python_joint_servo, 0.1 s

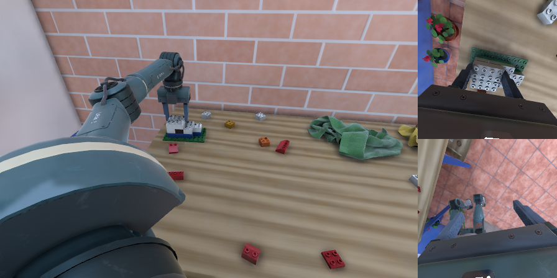R joints 131 68 -95 116 -60 112 -127, 329 -302 278, 0 0 -100, 0 -100 0, 110. L joints 75 72 -63 38 -102 94 13, 393 708 68, 1 0 -100, 75 -66 1, 62. Torso joints 300. Base. Head 54 34. Camera 81 70 446, 49 67 -56, 81 -59 0
right.servo_j([2.293, 1.190, -1.660, 2.022, -1.051, 1.963, -2.215])
right.gripper.move(0.110)
left.servo_j([1.312, 1.264, -1.097, 0.669, -1.785, 1.641, 0.230])
left.gripper.move(0.062)
torso.move(0.300)
base.move(0.000, 0.000, 0.000)
head.move(0.940, 0.601)

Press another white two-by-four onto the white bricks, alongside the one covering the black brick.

right.servo_j([2.292, 1.182, -1.661, 2.019, -1.050, 1.962, -2.211])
left.servo_j([1.279, 1.254, -1.103, 0.655, -1.772, 1.611, 0.227])
left.gripper.move(0.052)
